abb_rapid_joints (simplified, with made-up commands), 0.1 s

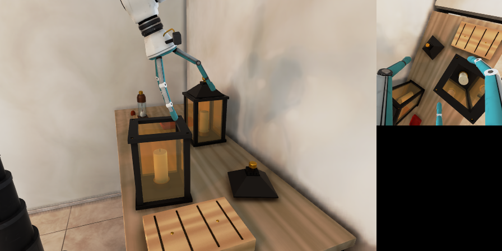R joints 127 43 -123 108 -91 69 76, 566 -181 1086, 38 -9 -92, -89 23 -39, 172, tips 0 -91 200, 80 46 200, -82 48 200. Torso joints 402. Camera 295 -761 1250, 41 84 -35, 90 -44 -1
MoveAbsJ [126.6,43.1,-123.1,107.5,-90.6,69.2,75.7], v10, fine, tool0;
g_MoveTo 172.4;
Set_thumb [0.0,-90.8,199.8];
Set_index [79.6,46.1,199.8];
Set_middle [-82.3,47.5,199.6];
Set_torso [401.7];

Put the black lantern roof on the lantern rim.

MoveAbsJ [125.5,44.4,-123.1,101.8,-92.5,67.7,69.4], v300, fine, tool0;
g_MoveTo 151.9;
Set_thumb [0.0,-79.9,199.8];
Set_index [69.6,40.1,199.8];
Set_middle [-72.3,41.5,199.6];
